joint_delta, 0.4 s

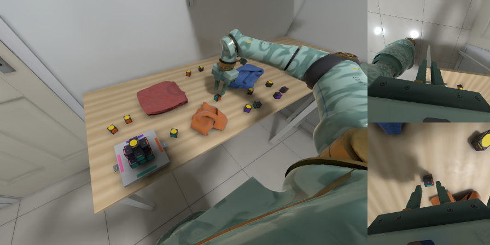R joints 95 66 -81 86 -129 108 71, 553 -447 62, 0 -1 -100, -100 -7 0, 36. L joints 90 75 -52 136 158 -140 22, 373 311 183, -1 0 -100, 100 -8 -1, 12. Torso joints 186. Base. Head -30 52. Camera 202 -37 450, 53 -31 -79, -50 -87 0

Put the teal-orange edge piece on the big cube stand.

R461493505490507456523500 B500500500
